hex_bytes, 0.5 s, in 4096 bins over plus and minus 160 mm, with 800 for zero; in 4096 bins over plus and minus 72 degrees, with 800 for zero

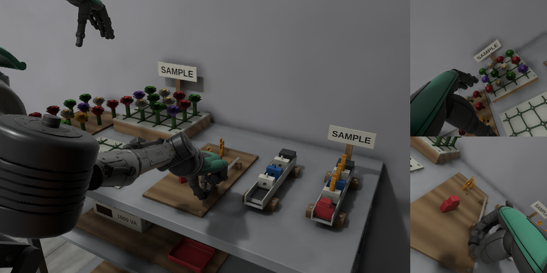R -5 474 709, 10 98 18, 49 -20 85, 13, tips 15 30 125, 24 58 126, 6 60 125, -10 40 66, -21 39 59. L -292 179 985, 0 100 0, -45 0 -89, 96, tips 15 12 123, 21 -106 124, 4 -106 125, -13 -107 122, -28 -104 102. Base. Camera 514, 0 43 90, 100 1 0

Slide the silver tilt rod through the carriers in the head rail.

7E4800772800800800FFF8178BE7C37EE7D17DD8017AD7E58008017DF8068017E0800800800800800800000800800800800800800800800800800800800800800800800800800
